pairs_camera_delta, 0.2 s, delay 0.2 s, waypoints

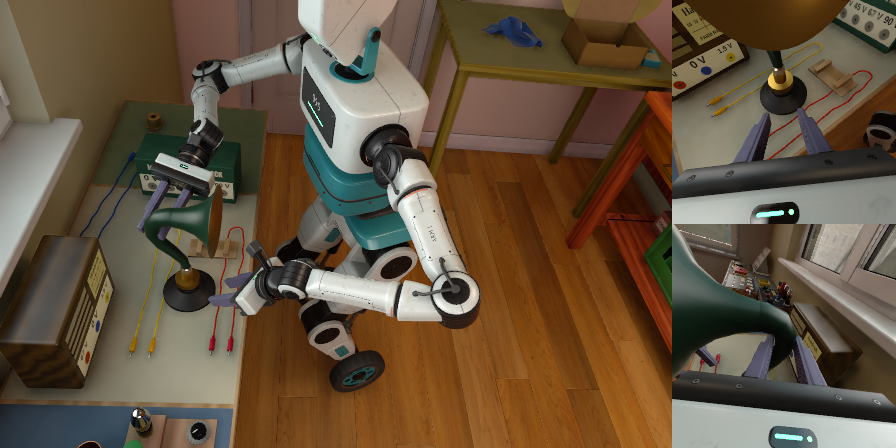R -387 12 1114, -34 85 -41, -93 -36 2, 34. L -256 154 1193, -69 18 70, 48 -61 63, 48. Base. Camera 1081, 11 -67 -73

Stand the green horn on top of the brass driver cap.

R: position x=+0 y=+0 z=+1 rotation rx=+0.2 ry=-0.4 rz=+0.4 grip=+22 | L: position x=+0 y=+0 z=+0 | base forward=+0 left=+0 turn_left=+0.0
